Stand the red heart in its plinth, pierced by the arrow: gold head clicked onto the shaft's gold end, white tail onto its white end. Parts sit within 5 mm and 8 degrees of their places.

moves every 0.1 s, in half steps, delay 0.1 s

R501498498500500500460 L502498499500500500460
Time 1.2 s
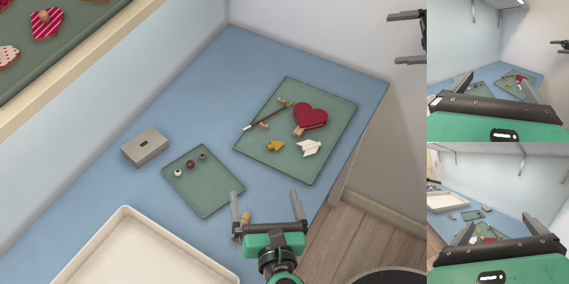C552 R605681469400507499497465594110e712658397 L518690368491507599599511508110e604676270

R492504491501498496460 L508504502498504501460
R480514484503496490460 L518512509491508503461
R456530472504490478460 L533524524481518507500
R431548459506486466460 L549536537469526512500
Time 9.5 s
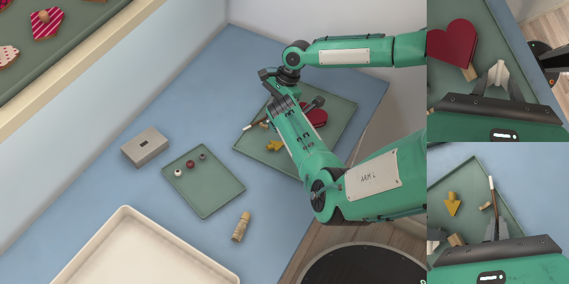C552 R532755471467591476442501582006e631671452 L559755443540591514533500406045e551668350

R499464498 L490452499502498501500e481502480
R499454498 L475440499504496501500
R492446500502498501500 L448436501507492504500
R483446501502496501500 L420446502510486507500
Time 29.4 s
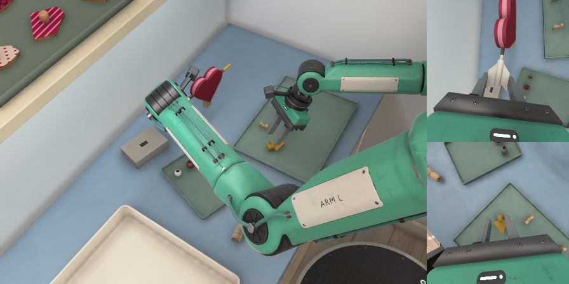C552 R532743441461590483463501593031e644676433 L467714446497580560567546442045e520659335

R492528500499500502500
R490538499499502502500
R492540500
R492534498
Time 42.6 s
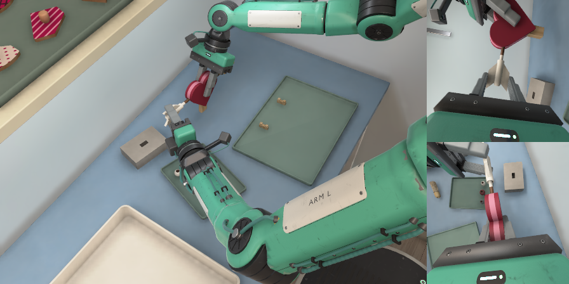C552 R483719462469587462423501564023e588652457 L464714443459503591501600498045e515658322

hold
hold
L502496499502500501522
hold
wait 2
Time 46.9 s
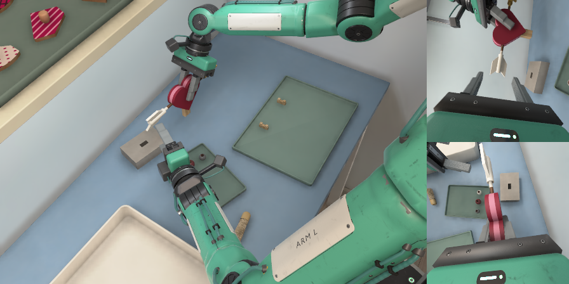C552 R472719458470587461421501562023e577652457 L460713424456502590501600498067e511659302

B505503502
B504503503
B504503503
B504502503
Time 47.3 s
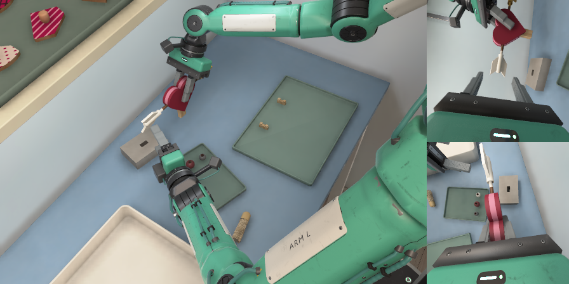C552 R468719457471587461421501561023e574652457 L457713423455502590501600498067e509659301

B504502502
B504502502
B504502502
B504502502
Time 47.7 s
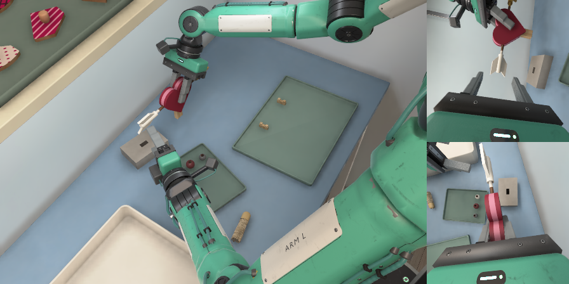C552 R466719457471587461420501561023e571652457 L454713422455502589501600498067e507659301

B503502502
B503502502
B503501502
hold
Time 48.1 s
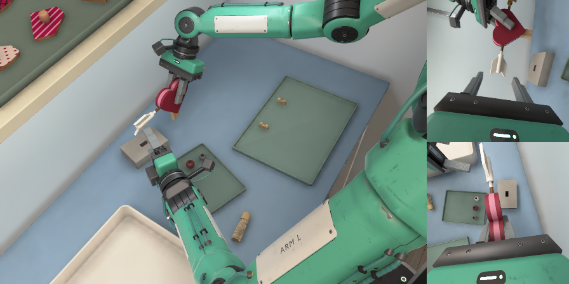C552 R464719456471587461420501560023e569652456 L452713421454502589501600498067e506659300

B502501501
hold
hold
hold
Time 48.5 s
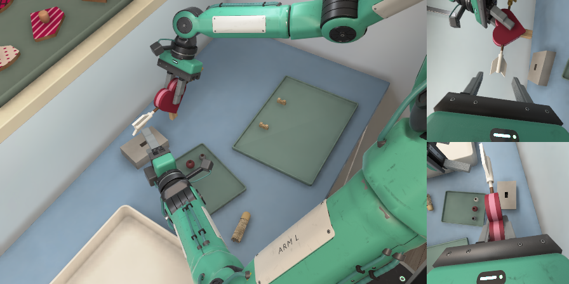C552 R463719455471587460420501560023e568652456 L452713421454502589501600498067e505659300

hold
B501501500
hold
B501501501
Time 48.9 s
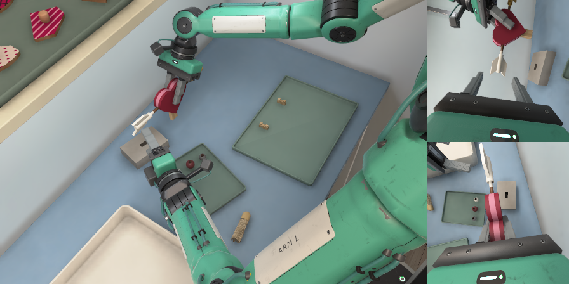C552 R463719455471587460420501560023e568652456 L452713421454502589501600498067e505659300

hold
B502501501
hold
B503501501
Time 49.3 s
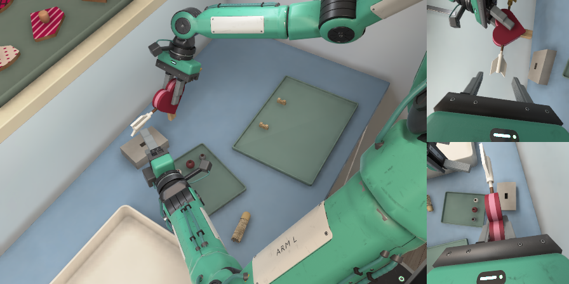C552 R462719455471587460420501560023e567652456 L451713420454502589501600498067e505659300

B503501502
B503502502
B503502502
B503502502
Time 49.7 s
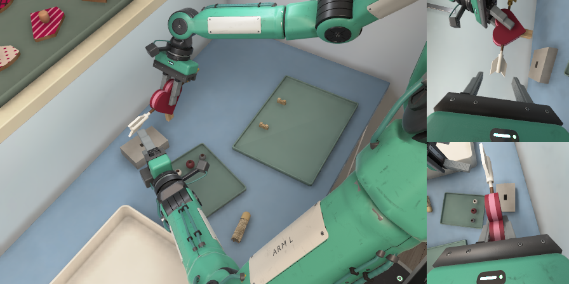C552 R460719455472587460420501559023e565652456 L449713420454502589501600498067e504659300

B504502502
B504502502
B504502503
B504502503
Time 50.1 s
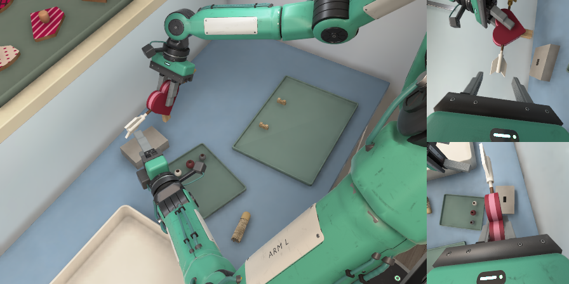C552 R458719454472587460419501559023e563652456 L447713419453502588501600498067e502659299

B505503503
B505503502
B505503503
B505503503
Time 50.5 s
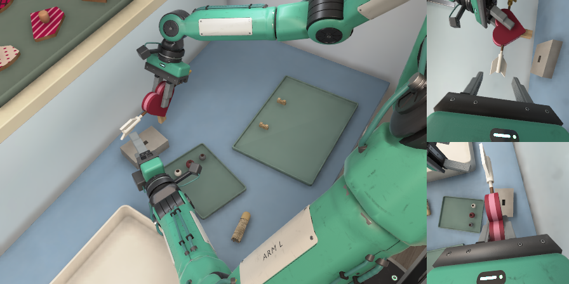C552 R455719452472587460419501558023e560652456 L444713418452502588501600498067e501659298

B505503503
B505503502
B505502503
B505502503
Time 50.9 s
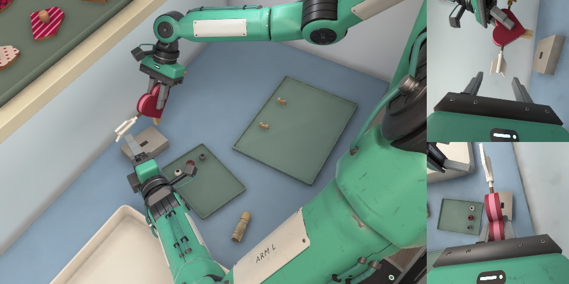C552 R451719451473587460418501558023e557652455 L441713416452502588501600498067e499659297

B505503503
B505503502
B504503503
B504502503
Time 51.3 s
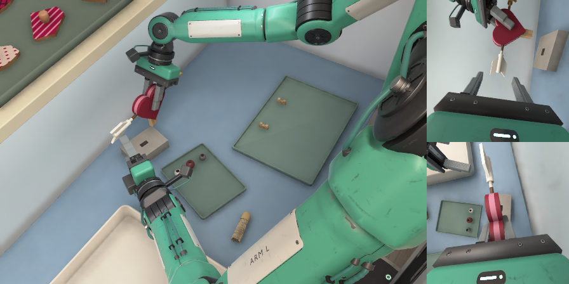C552 R448719450473587459418501557023e554652455 L439713415451502587502600498067e497659297

B504502503
B504502502
B504503502
B504502502
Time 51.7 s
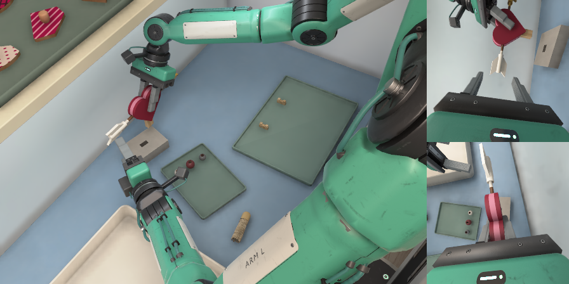C552 R446719449473587459417501556023e551652455 L436713414450502587501600498067e495659296

B504502502
hold
B503502501
B502501501
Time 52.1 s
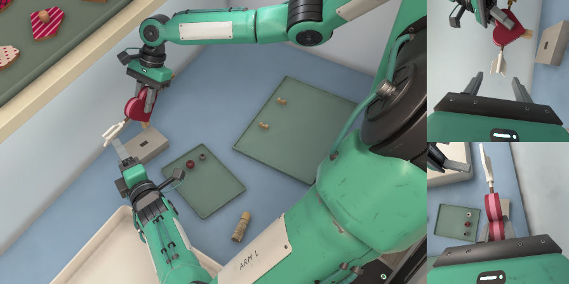C552 R444719448473587459417501556023e549652454 L434713413450502587502600498067e494659295

B502501502
B501501501
B502501501
hold
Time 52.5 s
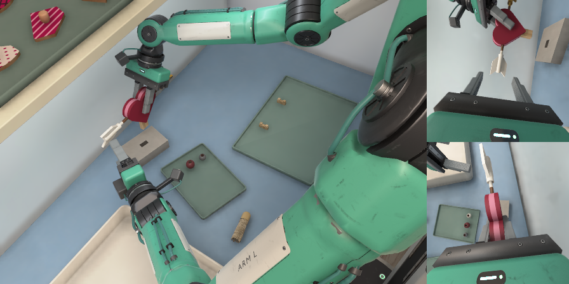C552 R443719448474587459417501556023e548652454 L433713413450502586502600498067e493659295

hold
hold
B501501501
B502501501
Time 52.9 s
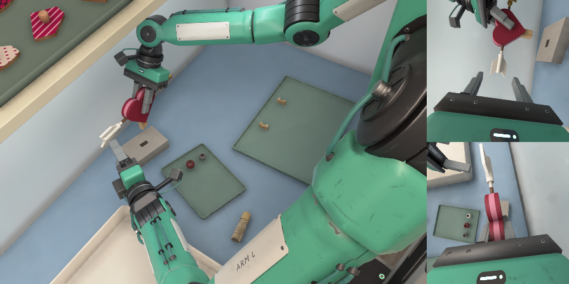C552 R442719448474587459417501556023e547652454 L433713413449502586501600498067e493659295

B503502502
B504502502
B504502502
B504502502
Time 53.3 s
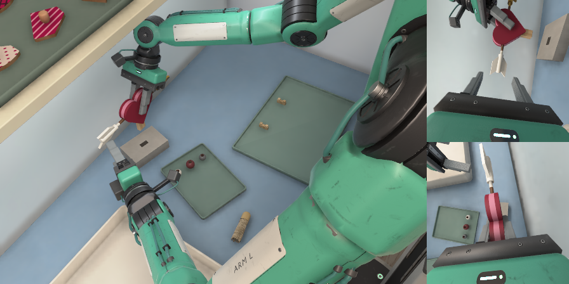C552 R440719447474587459417501555023e545652454 L431713412449502586502600498067e492659294

hold
hold
hold
hold
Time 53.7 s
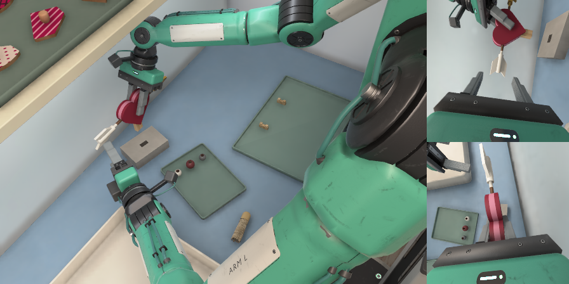C552 R439719446474587459416501555023e544652454 L430713411449502586502600498067e491659294

hold
hold
hold
hold
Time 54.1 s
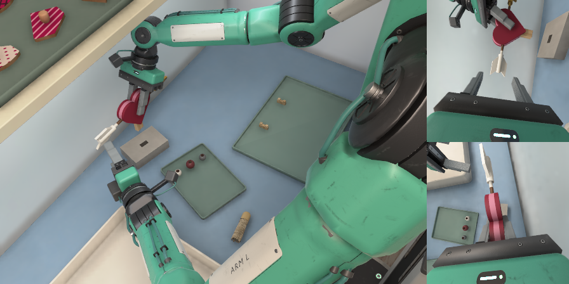C552 R439719446474587459416501555023e544652454 L430713411449502586502600498067e491659294

R504498499
R505502497500506500500 L502496494
R507514492500516500500 L498494487
R508526486502524501500 L491490474
R509542482502530501500 L485486460
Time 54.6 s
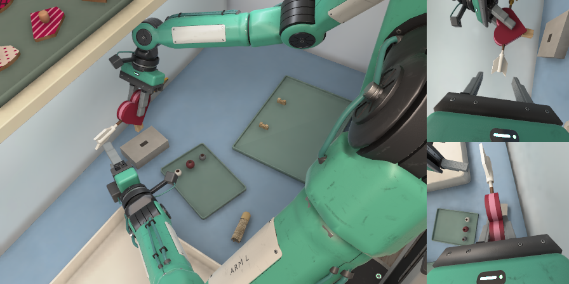C552 R439720446473587459418501557023e545653453 L430713410449502586502600498067e491659293

R506542485502528501500 L484486456
R507534492502518501500 L488490463
R505520497 L492492477
hold
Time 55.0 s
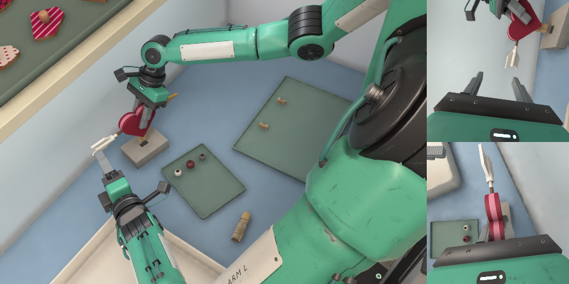C552 R440729443466588467431501573023e549658448 L426711402449502586502600498067e489656287

R502498501500500500500
hold
hold
hold
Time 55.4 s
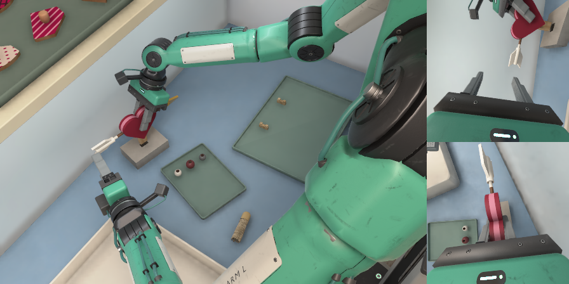C552 R440730443466588467432500573023e549658448 L426711401449502586502600498067e489655286

hold
hold
hold
R503496503
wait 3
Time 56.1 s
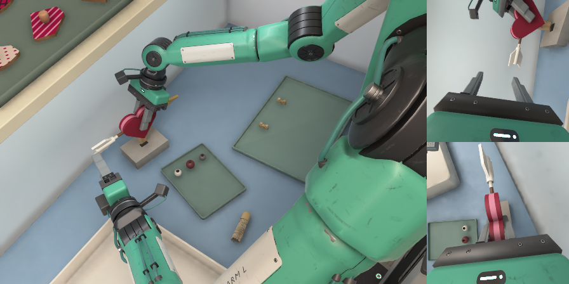C552 R440730443466588467432500573023e549657448 L426711401449502586502600498067e489655286

hold
R502500499
R502504499
R504508499
R504512501
R504518501
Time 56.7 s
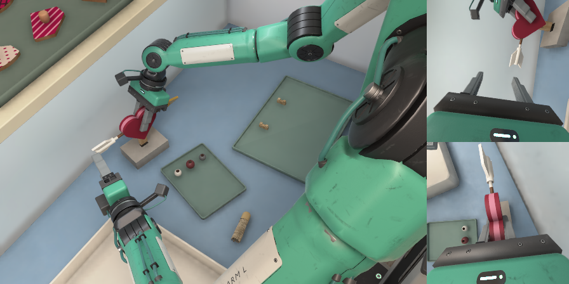C552 R440731443466588467432500573023e549657448 L426711401449502586502600498067e489655286

R504518501
R504520501
R504520501
R504520501
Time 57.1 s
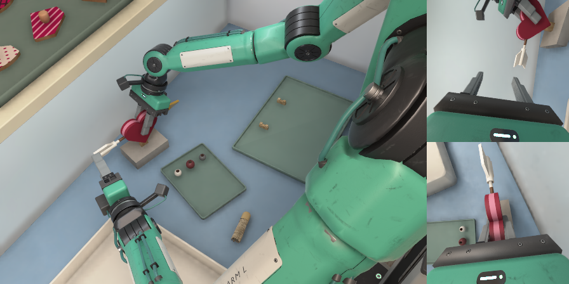C552 R440735443466588467432501573023e547656447 L426711401449502586502600498067e489655286

R504514501
R504508501
hold
hold
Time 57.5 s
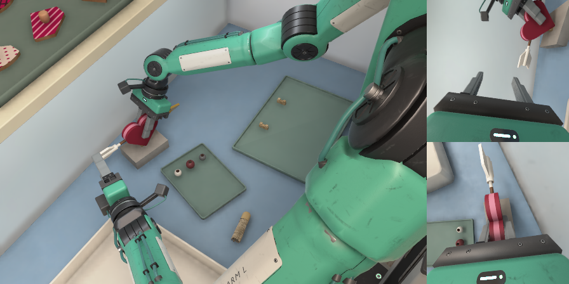C552 R440738443466588467432501573023e545655446 L426711401449502586502600498067e489655286

hold
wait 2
R504500501
R504498501500500500517
R504496501
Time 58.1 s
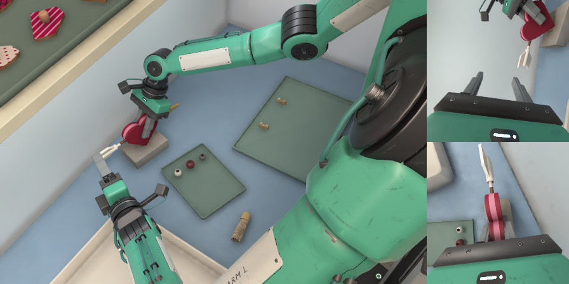C552 R440738443466588467432501573025e545655446 L426711401449502586502600498067e489655286

hold
hold
R504496499 L502498501498500499500
R506484502 L498504506493498494500
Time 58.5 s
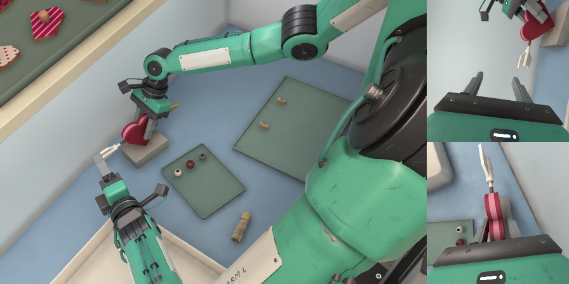C552 R440738443466588467432501573040e545655446 L426711401449502586502600498067e489655286

R509472505 L492508512484496489500
R512458510 L487514517478496483500
R516454511 L484516520474496482500
R515452513 L484520520471494479460
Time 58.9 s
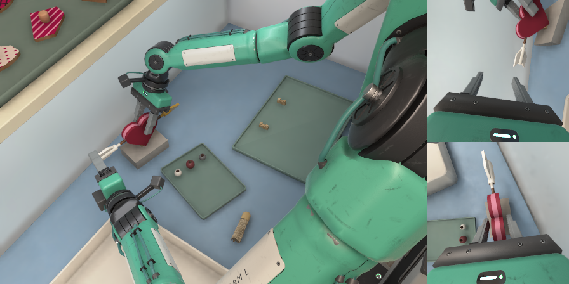C552 R442732444466588467432500573040e549658448 L423713403448517583511599487067e490656286

R516460511502500499500 L490512526476496483460
R517472513506502500500e516504517 L493510517480496484460e610574578
R517482513508502500500 L494512507483496487470e601562588
R519486514508500500500 L496520499483496487500e574540582
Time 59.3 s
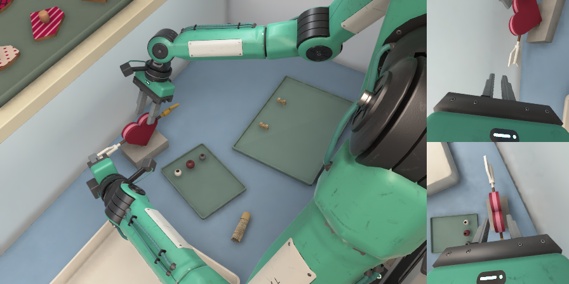C552 R445725447466589470432498574040e555660451 L420716408449537578523593471006e504667295

R519484512507500498500 L490514505483496489500e542522577
R517484511507502498500 L490512507483494489500
R522486519513502500460 L488512511481494486500
R549494539530504498500 L484522518467494476500
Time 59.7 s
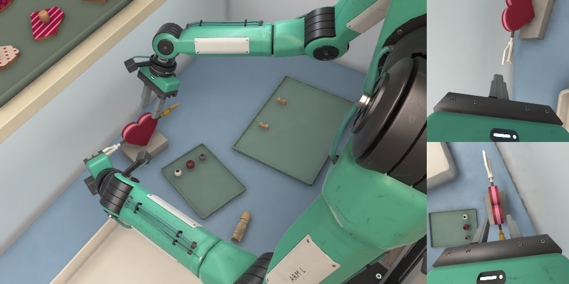C552 R448722450466591476433495574040e559662453 L418719409450550571532587461000e516673310

R578502560549506498500 L478530527456490466500
R593508573557508496500 L474532532449488462500
R591512573557508496500e574516524 L476534533449488462500
R570522560547508495500e551508517 L478536527459492469500
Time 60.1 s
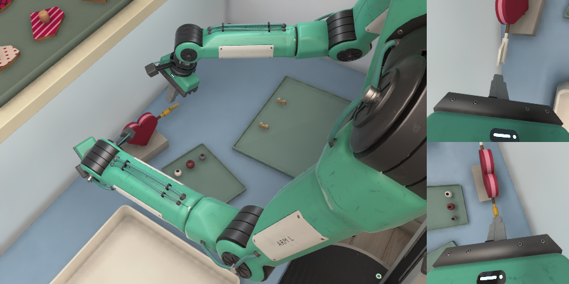C552 R464723462468594509436472571000e573666457 L413726415462579548552562441000e511669330

R543534544534506498500e527504508 L482542520471494479500
R517544526 L486548513484498489500
R502546515506500500500 L491548510
R496536507502500499500 L496540505499500498500
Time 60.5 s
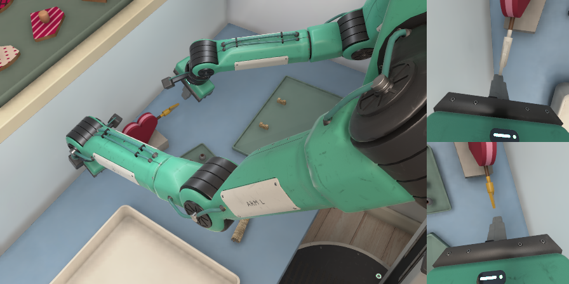C552 R471731471470591528438459567000e581668459 L409735419471591531561543433000e496657346

R497524503 L499524504
R499512502 L500508500
hold
hold
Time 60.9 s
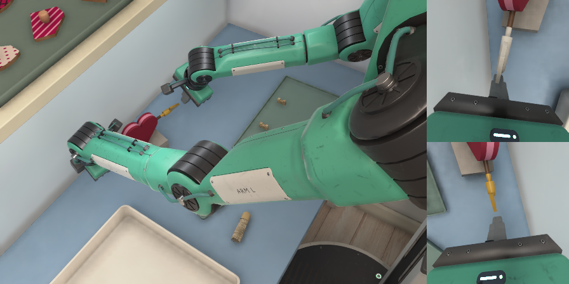C552 R470736472470591529438458566000e578668457 L408740420472591531562542433000e491652351

hold
hold
R501498498 L502498499
hold
hold
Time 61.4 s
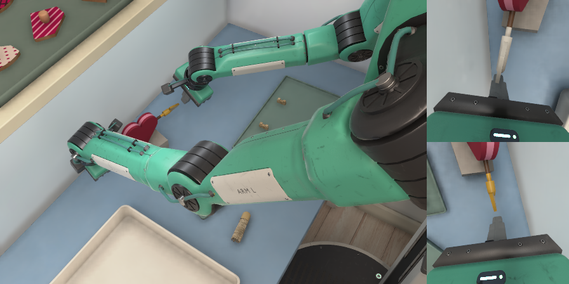C552 R470736472470591529438459566000e578668457 L408740420472591531562542433000e491652351

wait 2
R501498496 L503496497
L504496495
hold
L503496497
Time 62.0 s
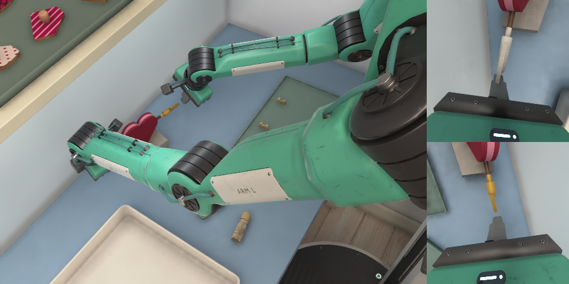C552 R470736472470591529438459566000e578668457 L408740420472591531561542433000e491652350

hold
hold
R499500498 L504496499
R495500494 L506496502501500502500
R492500491 L507496506
